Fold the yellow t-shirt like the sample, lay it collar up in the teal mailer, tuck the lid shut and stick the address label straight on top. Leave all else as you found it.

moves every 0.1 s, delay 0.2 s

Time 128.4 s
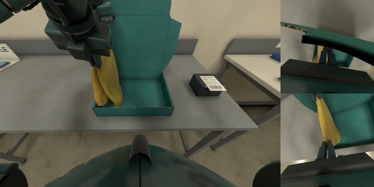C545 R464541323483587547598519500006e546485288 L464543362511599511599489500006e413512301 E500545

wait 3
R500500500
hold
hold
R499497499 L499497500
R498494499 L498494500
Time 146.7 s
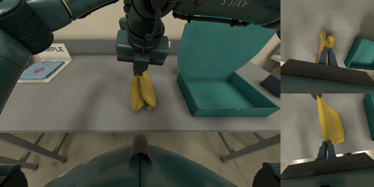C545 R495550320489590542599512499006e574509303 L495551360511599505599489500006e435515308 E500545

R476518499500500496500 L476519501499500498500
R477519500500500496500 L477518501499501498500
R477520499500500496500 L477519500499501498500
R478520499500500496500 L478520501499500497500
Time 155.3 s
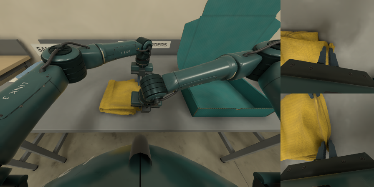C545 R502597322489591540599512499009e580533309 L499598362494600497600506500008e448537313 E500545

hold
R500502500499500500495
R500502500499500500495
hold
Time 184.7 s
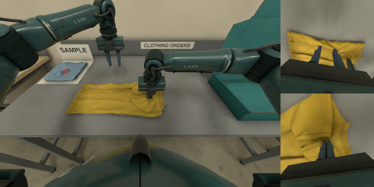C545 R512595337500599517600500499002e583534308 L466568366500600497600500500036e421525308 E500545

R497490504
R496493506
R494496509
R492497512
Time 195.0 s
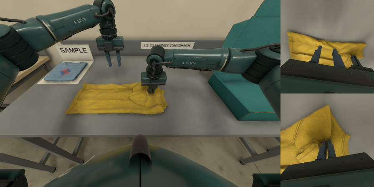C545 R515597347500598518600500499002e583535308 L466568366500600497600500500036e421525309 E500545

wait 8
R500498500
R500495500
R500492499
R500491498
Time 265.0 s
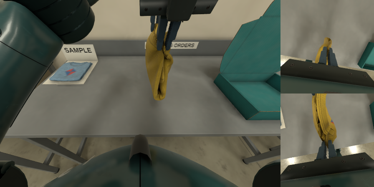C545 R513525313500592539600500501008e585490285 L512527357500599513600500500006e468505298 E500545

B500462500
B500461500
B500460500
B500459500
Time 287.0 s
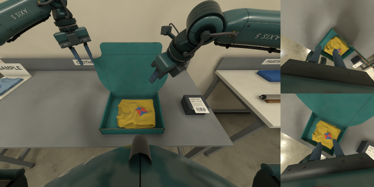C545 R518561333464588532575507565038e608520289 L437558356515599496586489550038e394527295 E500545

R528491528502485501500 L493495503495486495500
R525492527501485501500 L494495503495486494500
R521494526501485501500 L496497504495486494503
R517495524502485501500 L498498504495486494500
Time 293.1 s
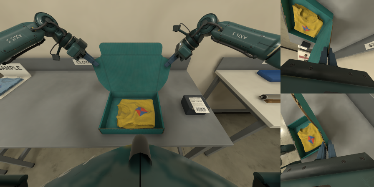C545 R535568369447582522539500592008e604532295 L443568368553582522462501592003e384537288 E500545

R497499497500517500500 L503499497500483500500
R497499497500516501500 L504499497500484500497
R497499498501515500500 L504500497500485500500
R497500498501513500500 L503500498501487500500
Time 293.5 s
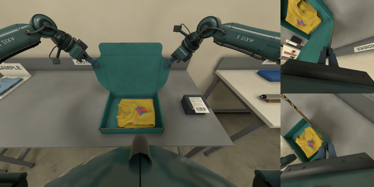C545 R534568367454582534559500580008e607530293 L444568366547582534441501581006e381535283 E500545

R497500498501511500500 L502500498501490500504
L502500499500494499500
hold
L501500500
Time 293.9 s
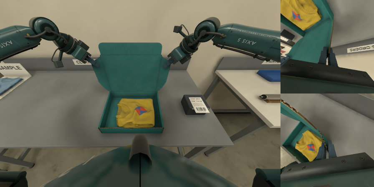C545 R533568366459582541570500571008e608528292 L445568365541582541430500571007e379534282 E500545

hold
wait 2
R499499500500505500500 L502500499500496501500
R498499499500509500500 L502500499500492501500
R497499499500512500500 L503500498500489500500
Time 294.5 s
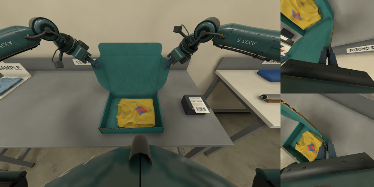C545 R533568366459582541571500571008e608528292 L445568365541581541429501570007e379534281 E500545

R496499498500513500500 L503500498500486500500
R496499498501515500500 L504500498500484500500
R496499498501517500500 L505500498500484500500
R495499498501518500500 L506500498500483500500
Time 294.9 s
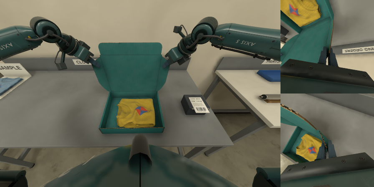C545 R532568365467582547582500557008e607526292 L446568364533582547418500557007e379532281 E500545

R494499499501518500500e487488507 L506500498500482500500e505491506
R494499499500518500500 L506500498500482500500
R495499499500518500500 L506500498500482500500
R494499499500518499500 L506500499500482500500
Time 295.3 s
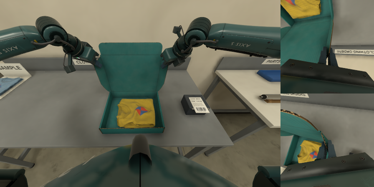C545 R530568365480582554594500535007e602522294 L447568364521581554406500535007e381530283 E500545

R494499499501518499500 L506500499500482500500
R494499499501519500500 L505500500500482500500
R494499500500518500500 L506500500499482500500
R495499501500518500500 L506500500499482500500
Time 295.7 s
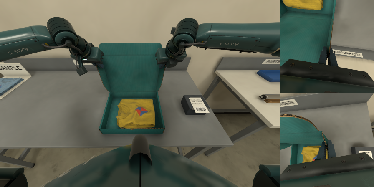C545 R529568364495582557600500510007e596519298 L449568363506581558400501510007e386528288 E500545

R495499501500518500500 L506500500500482501500
R495499500500517500500e477492508 L505500501500483501500e518491514
R495499501500517500500 L505500501500483500500
R495499501501516499500 L505500501500484500500
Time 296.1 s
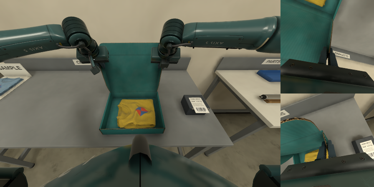C545 R527568364509582557599500484007e587517302 L451568363491581557401500484007e392525293 E500545

R495499501500515499500 L505500501499485500500
R495499501500514500500 L504500501499487500500
R495499501500512500500 L504500501500488500500
R496499501500510500500 L503500501500490500500
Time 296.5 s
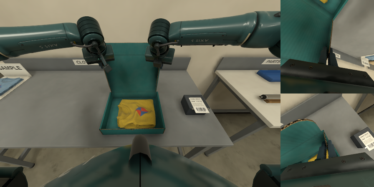C545 R525568365522582553593500462007e579515305 L453568364479582554407501463007e399523298 E500545

R497500500500508500500 L503500501499492500500
R497500500 L503500500499495500500
hold
hold
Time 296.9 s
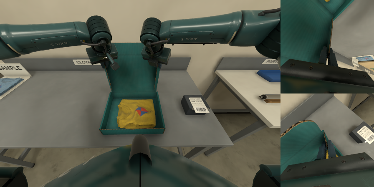C545 R524568365528582550587500450007e575515306 L454568364472582550413501451007e403523300 E500545

hold
R500500499499497500504 L501500500500504500505
R500500499499494499512 L500500500500507500513
R502500499500490499500 L498501499500510500500
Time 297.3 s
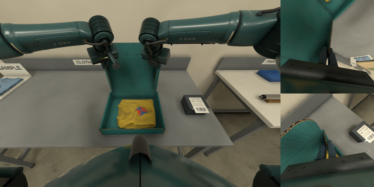C545 R524568365528582550587500450009e575516306 L454568364471582550413500450007e403523300 E500545

R502500499500487500510 L497501498500513500513
R504500499499485500500 L496500498499515500500
R504500499499484500509 L496500499500516500509
R504500499500484500500 L496500499500516500500
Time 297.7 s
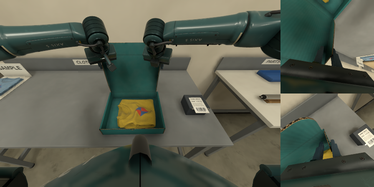C545 R525568364521582554593500464030e581516304 L453568363480582554406501465031e397524297 E500545

R504500499500485500500 L496500499500515500500
R503500499500487500500 L497500500500512500500
R502500500500490500500 L498500500500510500500
R501500500499494500500 L499500500500507500500
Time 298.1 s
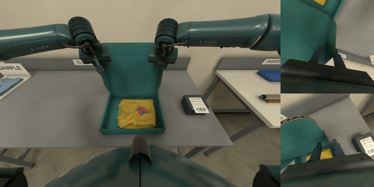C545 R526568364508582557599500486038e589518301 L451568363492582557401501486038e391526292 E500545

R501500500499497500503 L499500500500504500503
R500500500500498500500 L499500500
Le500496499
hold
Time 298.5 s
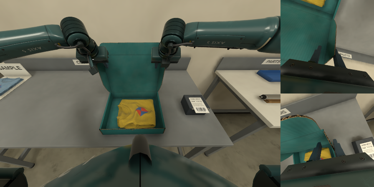C545 R527568364503582557600500494041e592518300 L451568363498582558400501495041e389527291 E500545

hold
hold
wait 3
Re499500499 Le501503500
Re499502498 L500499500e501505500
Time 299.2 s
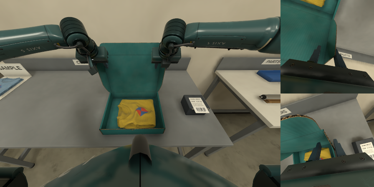C545 R527568364503582557600500495041e592518300 L451568363497582558400500495041e389526290 E500545

Re499505498 Le502506500
R500499500e499507498 Le502507500
Re499508498 Le502508500
Re498510498 Le502510500
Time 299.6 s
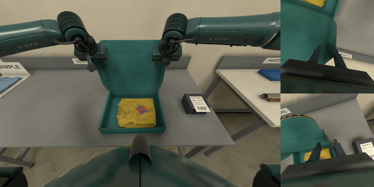C545 R527564364503582557600500495041e591516299 L451564363497582558400500495041e389524290 E500545

Re498511498 Le503511500
Re498511497 Le503511499
Re497512497 Le503512499
Re497513497 Le504513500
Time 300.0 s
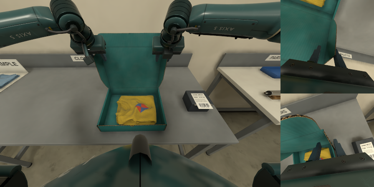C545 R527556364503582557600500495041e591513298 L451556363497582558400501495041e390521290 E500545

Re497513498 Le504513500
R500500500500501500500e496512498 Le504512500
Re496513498 L500500499e504512500
Re496513498 Le504513500
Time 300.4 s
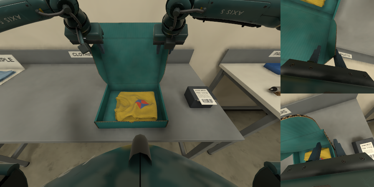C545 R527547364503582557600500495041e590509297 L451547363497582558400501495041e391518290 E500545

Re496513498 Le505512500
Re496513497 Le505512500
Re495513497 Le505512500
Re495513497 Le506513500
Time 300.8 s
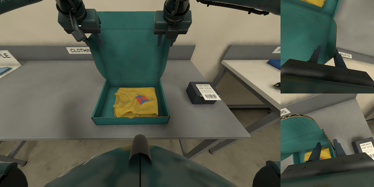C545 R527538364503582557600500494041e588506296 L451538363497582558400501495041e393514289 E500545

R500500500500500499500e495513498 Le506513500
Re495512498 Le505511500
R500501500e496509499 L500501500e504508500
Re497507499 Le503506500
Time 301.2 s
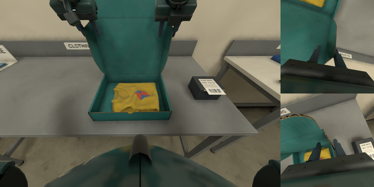C545 R527530364503582557600500495041e586502295 L451530363497582558400501495041e395511289 E500545

Re498506499 Le503505500
hold
hold
hold
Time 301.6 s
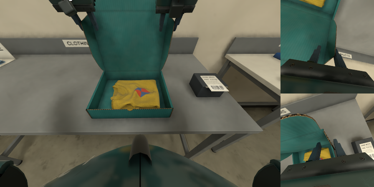C545 R527526364503582557600500495041e585501295 L451526363497582558400500495041e396509289 E500545

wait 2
R500501501 L500501501
R500501503 L500501503 B498500500
R499501505 L500501505 B495500500
R499500507 L500500507 B493499500
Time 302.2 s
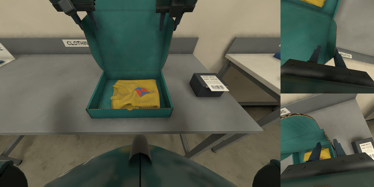C545 R527526364503582557600500495041e585501295 L451526364497582558400501495041e396509289 E500545

R499500509 L500500509 B491499500
R499500511 L500500511 B489499501
R499500512 L500500512 B487499501
R499499513 L499500513 B486499500
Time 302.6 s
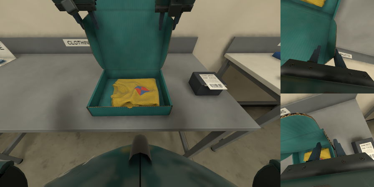C545 R527526368503582557600500495041e583502296 L450526367497582558400501495041e398509291 E500545

R499500515 L500500515 B486499500
R499500515 L500500516 B485499500
R499500516 L500500517 B484499501
R499500516 L499500516 B483499501
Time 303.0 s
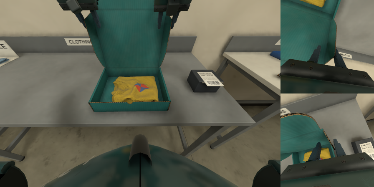C545 R527526374503582557600500495041e580503298 L450526373497582558400501495041e401509293 E500545

R498500516 L499500516 B484499501
R498500516 L499500516500501500500 B484499500
R499500515 L500500516 B485498500
R499500514 L500500514 B486498500
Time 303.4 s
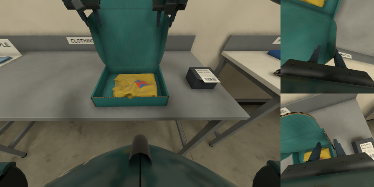C545 R526526381503582557600500495041e575504300 L450526380497582557400500495041e405510296 E500545

R499500513 L500500513 B487499501
R499500511500501500500 L499500512 B488500501
R499500509 L499500510 B490500500
R499500508500500500500 L500500508 B492499500
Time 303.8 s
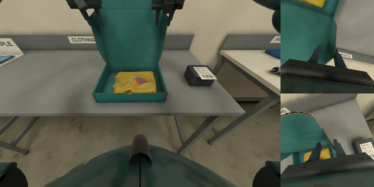C545 R526526386504582557600500494041e570505302 L450526386498582557400500496041e409510298 E500545

R500500506 L501500506 B494499500
R500500504 L501500504
B499500500
hold
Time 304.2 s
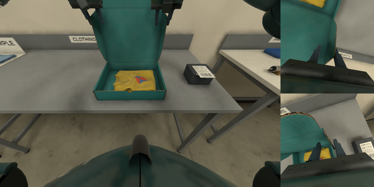C545 R526526389504582557600500494041e568505303 L450526389498582558400500496041e411510300 E500545

hold
hold
R500500498500501500492 L500500499500499500492
R501500497500502500482 L500500497500498500482
R501500495500502500500 L501499496500497500500
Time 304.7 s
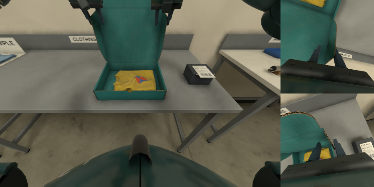C545 R526526389504582557600500494040e568505303 L450526389497582558400500495038e411510300 E500545

R501500494500502500485 L501499495500497500487
R501500494500502500500 L502499496500497500500
R501500495500502500500 L501499496
hold
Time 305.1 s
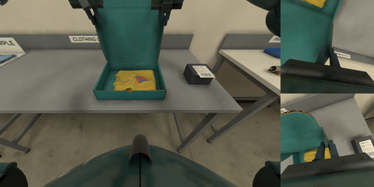C545 R526526387506582557600500491016e570505302 L450526387495582557400500491016e411509299 E500545

R500500499500501500500
hold
R500499500500500500492 L500500500500499500492
hold
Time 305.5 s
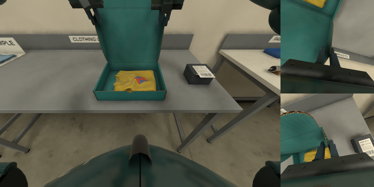C545 R527527386506582557599500489016e570504302 L450526386495582557400500490016e411509299 E500545

hold
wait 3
R499500499
R499500498501500500500 L500500498
R500501497502500500500 L500500497
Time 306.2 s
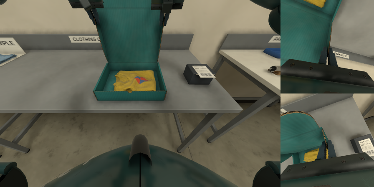C545 R527526386506582557599500489007e570504302 L450526386494582557401500489006e411509299 E500545

R500501495502500500500 L500501495501500500500
R500502493503500500500 L501501492502500500500
R500503490505500500500 L500502489502500500500
R500504487507500500500 L500503486503500499500
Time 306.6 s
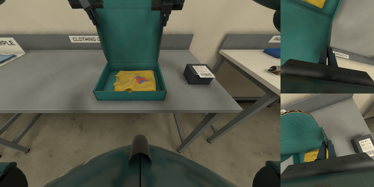C545 R527527384506581559599500489007e573504301 L450526385494581558401500490006e408509298 E500545

R500506483508500501500 L500504483504500499500
R500507481509500501500 L500506481504500499500
R500508480509500500500 L500507480504501499500
R500509480509499500500 L500509480504501499500
